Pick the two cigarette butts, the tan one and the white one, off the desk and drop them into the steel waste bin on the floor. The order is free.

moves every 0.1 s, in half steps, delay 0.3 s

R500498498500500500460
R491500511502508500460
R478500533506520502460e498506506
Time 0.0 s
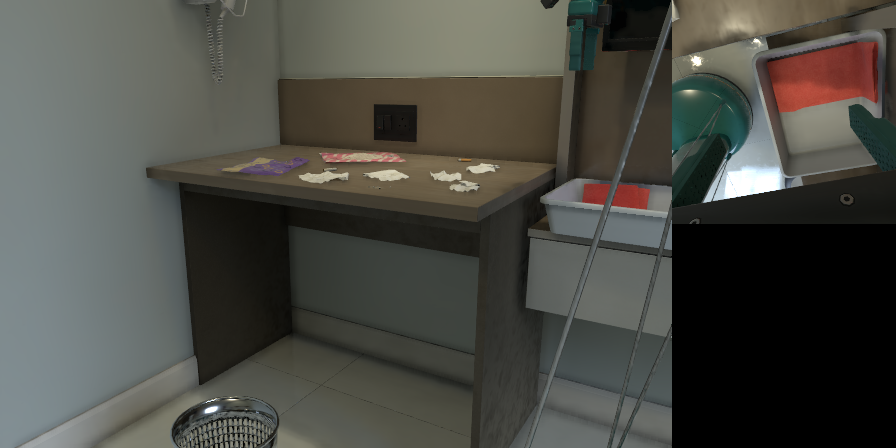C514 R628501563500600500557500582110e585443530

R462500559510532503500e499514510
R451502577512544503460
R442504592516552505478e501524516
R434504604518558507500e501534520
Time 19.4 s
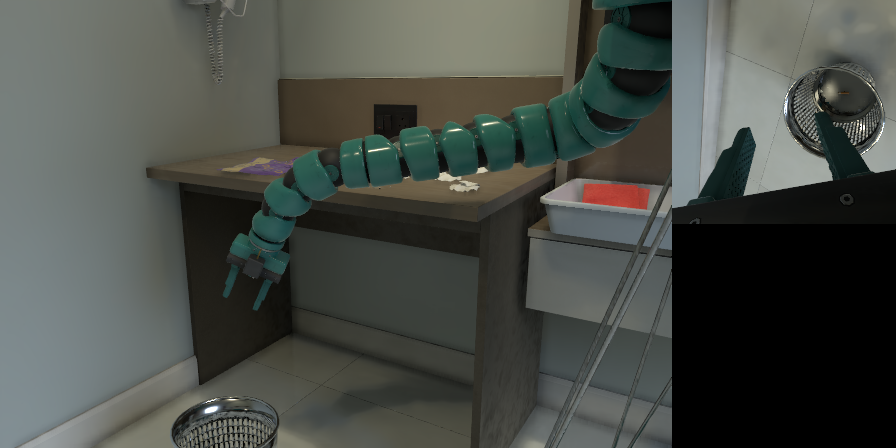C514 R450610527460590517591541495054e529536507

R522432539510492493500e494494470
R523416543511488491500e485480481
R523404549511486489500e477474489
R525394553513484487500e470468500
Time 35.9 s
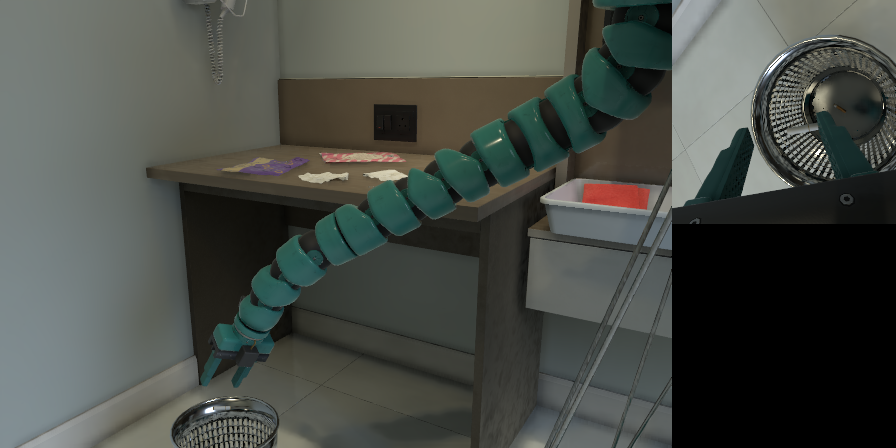C514 R440647509451586513578536552067e517560493

R504494496498502498500
R513482487488506493500
R521468479477512489500
R526458474471514488500e504452534
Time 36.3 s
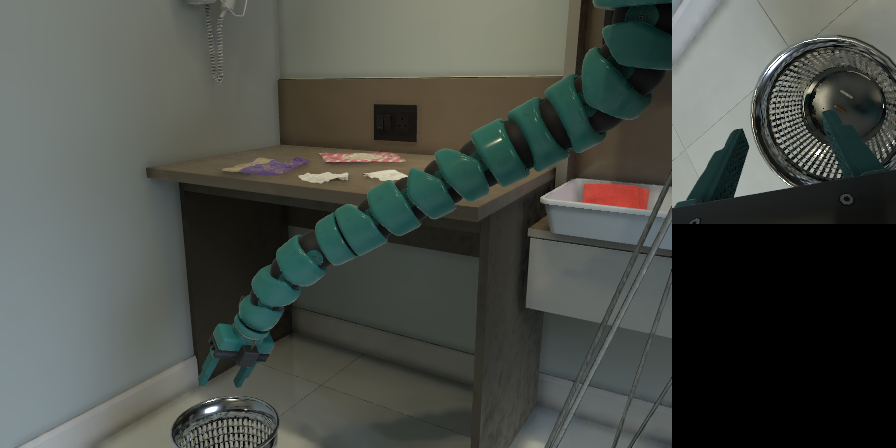C514 R441647508452587513578536551067e517560493

R530456470469516486500e506454532
R530454470467516486500e512462529
R528454468467516486500
R526458472471514486500
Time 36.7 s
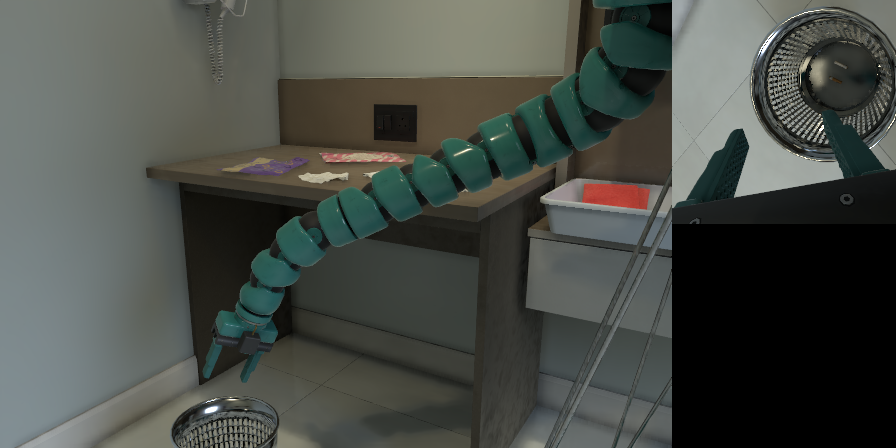C514 R446639503460592501586537536067e519551499

R523466477475512488500
R513480485484506493500
hold
hold
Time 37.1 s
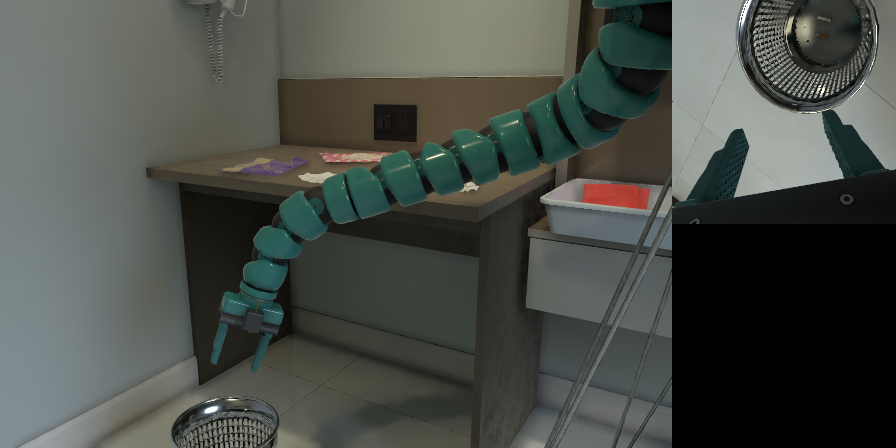C514 R451631498468593485592535518067e522547502

R500498498
hold
hold
hold
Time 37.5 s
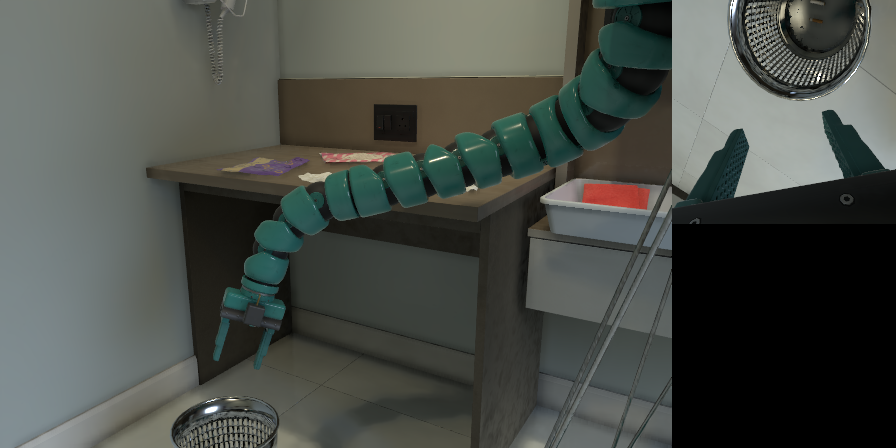C514 R451630497469593482592534517067e523547503

hold
hold
hold
hold
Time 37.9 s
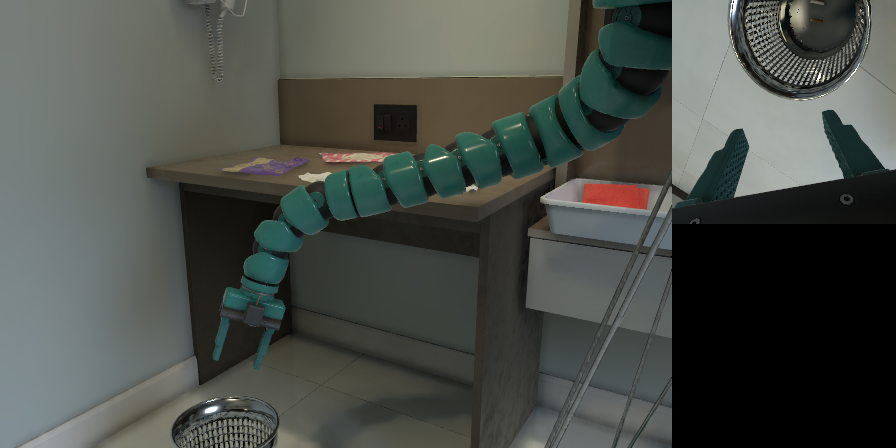C514 R451630497469593482592534517067e522547503

hold
hold
hold
hold
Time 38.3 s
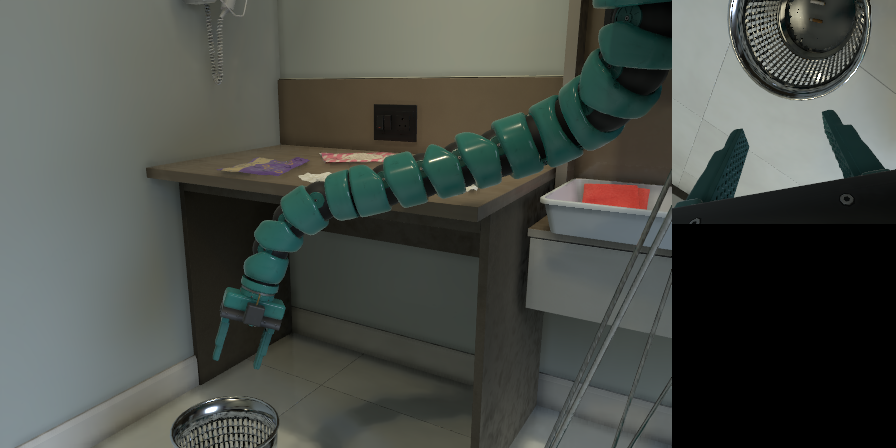C514 R451630497469593482592534517067e522547503

done
